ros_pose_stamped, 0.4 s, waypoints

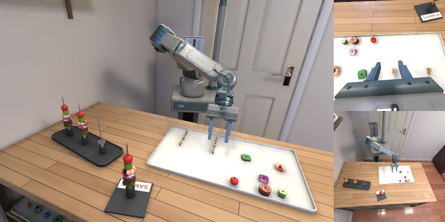R 644 69 83, 56 -13 -82, -22 -97 0, 49. Camera 1259 -88 471, -90 -5 -42, -7 100 3
pose: {position: {x: 0.6442, y: 0.0693, z: 0.0831}, orientation: {x: 0.947, y: -0.107, z: 0.300, w: 0.035}}
gripper: {position: 0.0495}

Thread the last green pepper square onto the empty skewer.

pose: {position: {x: 0.6522, y: 0.1829, z: 0.0651}, orientation: {x: 0.953, y: -0.031, z: 0.301, w: 0.010}}
